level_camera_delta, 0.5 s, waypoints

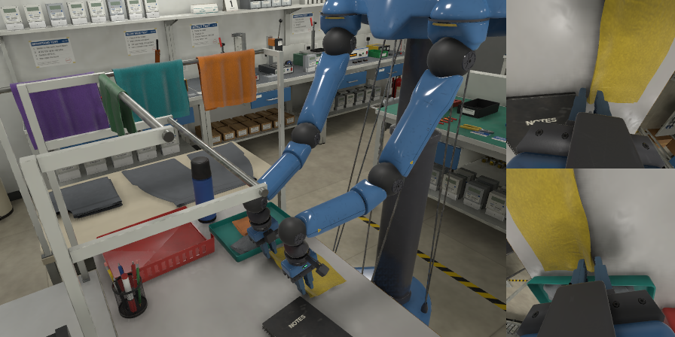R 16 803 978, 18 98 11, -84 22 -50, 18. L 113 802 813, 18 98 11, 84 -21 50, 19. Base. Camera 834, -2 45 89, 100 5 0

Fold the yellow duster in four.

R501467501493500510510 L501467500493500510510 B500500500
